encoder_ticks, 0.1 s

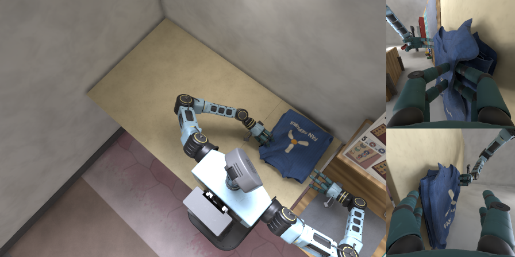R joints 45 80 -76 92 162 -72 -117, 381 -252 112, -4 96 -27, -1 27 96, 112, tips 19 -66 131, 19 66 131, -19 66 131, -19 -66 131. L joints 48 58 -80 112 126 -31 -78, 393 30 79, 5 -90 -43, -2 43 -90, 2, tips 19 11 128, 19 -7 127, -19 -9 128, -19 9 128. Torso joints 670. Base. Camera -130 -108 1700, 18 29 -94, 69 -72 -9
2556,2954,1185,3098,3889,1229,713,112,19,-66,131,19,66,131,-19,66,131,-19,-66,131,2592,2711,1141,3319,3484,1697,1163,2,19,11,128,19,-7,127,-19,-9,128,-19,9,128,670,0,0,2048

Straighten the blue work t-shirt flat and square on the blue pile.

2556,2954,1185,3098,3889,1229,712,112,19,-66,131,19,66,131,-19,66,131,-19,-66,131,2576,2721,1157,3313,3505,1684,1134,0,18,-14,114,19,26,102,-19,27,101,-19,-27,101,670,0,0,2048
